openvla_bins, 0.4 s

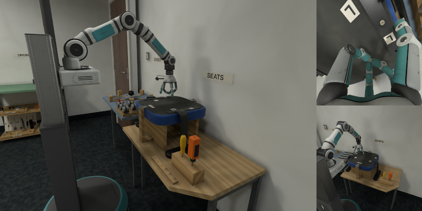R 88 -92 1361, 1 97 25, 88 -12 45, 6, tips 0 -10 132, 89 -29 145, 7 10 132, -6 8 132, -89 -29 145. Base. Camera 608, 1 -96 -30

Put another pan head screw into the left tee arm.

137 122 184 128 128 128 0 128 128 128 128 128 128 128 128 128 128 128 128 128 128 128 128 128 128
